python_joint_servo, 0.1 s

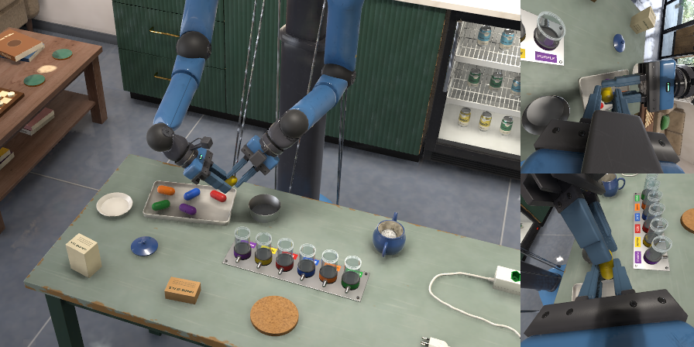R joints -20 34 45 50 -88 77, 509 120 135, -35 68 -64, 89 46 0, 24. L joints 7 -8 109 35 -71 4, 499 143 160, 53 -49 -69, 5 -80 60, 24. Torso joints 792. Base. Camera 1713 1006 1403, -65 -42 -64, -55 84 1
right.servo_j([-0.347, 0.598, 0.778, 0.865, -1.539, 1.340])
right.gripper.move(0.024)
left.servo_j([0.119, -0.147, 1.906, 0.618, -1.234, 0.077])
left.gripper.move(0.024)
torso.move(0.792)
base.move(0.000, 0.000, 0.000)

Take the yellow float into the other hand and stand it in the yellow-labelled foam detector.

right.servo_j([-0.347, 0.600, 0.772, 0.865, -1.538, 1.337])
right.gripper.move(0.038)
left.gripper.move(0.000)
